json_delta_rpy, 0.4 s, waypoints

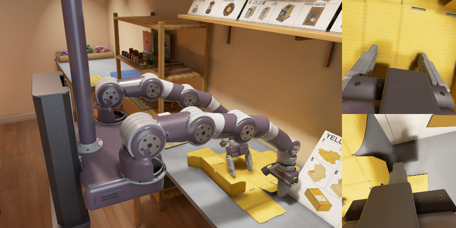R 639 -197 30, 8 -1 -100, 4 -100 1, 0. L 594 -2 20, 0 -48 -88, -100 0 0, 89. Base. Camera -145 -802 756, 39 83 -40, 91 -42 2

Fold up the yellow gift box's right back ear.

{"right": {"position": {"x": 0.8, "y": 14.0, "z": -9.9}, "rotation": {"roll": 0.2, "pitch": 0.2, "yaw": 0.0}}, "left": {"position": {"x": -2.5, "y": -1.3, "z": -11.1}, "rotation": {"roll": 0.2, "pitch": -0.2, "yaw": 0.1}, "grip": 0.95}, "base": {"forward": 0.0, "left": 0.1, "turn_left": 0.0}}
